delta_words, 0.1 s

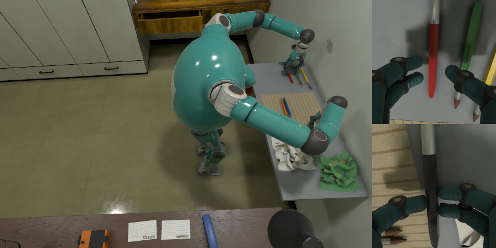R 614 983 550, -1 100 0, -6 0 -100, 10, tips 0 -16 129, 12 12 130, -12 11 131. L 615 965 983, 1 100 -2, 100 -1 6, 26, tips 0 22 145, 12 -21 147, -12 -21 146. Base. Camera 1840, -4 85 53, 100 5 0

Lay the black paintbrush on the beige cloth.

R left 6 up 10 away 10 cw 6 close 10t500503498i500498499m500497499 L right 0 open 1t500500500i500500500m500500500
